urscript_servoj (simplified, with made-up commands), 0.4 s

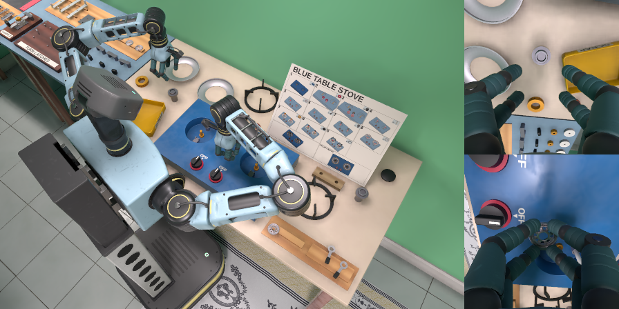R joints 104 46 -88 130 105 -93 68, 334 -106 129, 0 -1 -100, 96 29 -1, 7, tips 19 -8 131, 19 14 131, -19 14 132, -19 -10 131. L joints 122 71 -104 116 -74 101 -117, 403 308 166, -1 0 -100, -95 -31 0, 45, tips 19 31 131, 19 -30 131, -19 -30 131, -19 30 131. Torso joints 583. Base. Camera -67 -586 1120, 34 40 -85, 72 -69 -3
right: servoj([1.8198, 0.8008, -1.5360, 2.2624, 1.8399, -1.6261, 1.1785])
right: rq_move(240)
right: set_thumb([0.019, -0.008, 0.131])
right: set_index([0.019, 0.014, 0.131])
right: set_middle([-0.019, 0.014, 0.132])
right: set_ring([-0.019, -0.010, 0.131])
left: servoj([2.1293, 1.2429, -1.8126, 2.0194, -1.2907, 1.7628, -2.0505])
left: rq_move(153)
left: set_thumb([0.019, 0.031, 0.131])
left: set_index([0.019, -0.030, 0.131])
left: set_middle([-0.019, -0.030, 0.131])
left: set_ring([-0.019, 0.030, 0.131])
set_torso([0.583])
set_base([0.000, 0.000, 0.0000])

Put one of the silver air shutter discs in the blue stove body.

right: servoj([1.8145, 0.3609, -1.5349, 1.9648, 1.8247, -1.5868, 1.3266])
right: rq_move(255)
right: set_thumb([0.018, 0.001, 0.127])
right: set_index([0.019, 0.002, 0.126])
right: set_middle([-0.019, -0.004, 0.125])
right: set_ring([-0.019, 0.003, 0.125])
left: servoj([2.1294, 1.2430, -1.8121, 2.0199, -1.2893, 1.7623, -2.0497])
left: rq_move(152)
left: set_index([0.019, -0.031, 0.131])
left: set_middle([-0.019, -0.031, 0.131])
